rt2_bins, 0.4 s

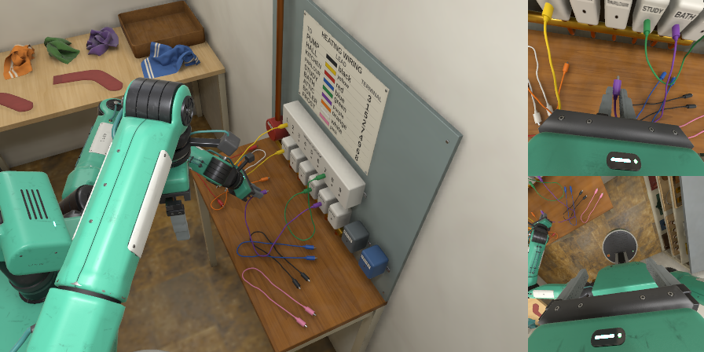R 348 5 1533, 0 0 -100, 0 -100 0, 110. L 542 486 956, 61 13 -78, 21 -98 -1, 13. Base. Camera 417 -467 2110, 10 66 -74, 99 -16 -1

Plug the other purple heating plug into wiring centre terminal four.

0 128 128 128 128 128 128 0 145 135 200 128 128 140 254 128 128 128
